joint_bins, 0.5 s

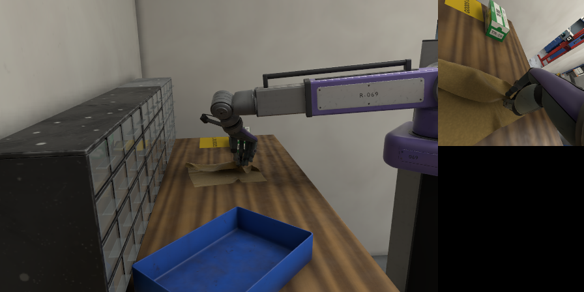R joints 59 85 114 -30 -101 116, 260 -528 56, 6 0 -100, -100 -6 -6, 0, tips 15 40 123, 21 59 122, 3 50 124, -12 48 120, -28 50 106. Torso joints 673. Camera 1093 163 423, -70 -66 -28, -68 73 -3

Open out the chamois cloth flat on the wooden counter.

148 135 90 111 163 57 0 128 128 128 128 128 127 128 128 128 128 128 128 128 128 128 128
